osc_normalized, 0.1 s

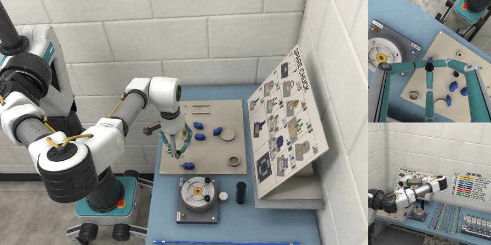R 447 -156 123, 0 0 -100, -2 100 0, 15, tips 0 -14 199, 11 7 199, -12 7 199. Base. Camera 591 -821 1073, -10 64 -76, 99 5 -9

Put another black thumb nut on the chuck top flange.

[0.014, -0.050, 0.006, -0.001, 0.001, 0.168, 1.00, 0.000, 0.000, 0.000, 0.000, 0.000, 0.000, 0.000, 0.000, 0.000, 0.000, 0.000, 0.000]
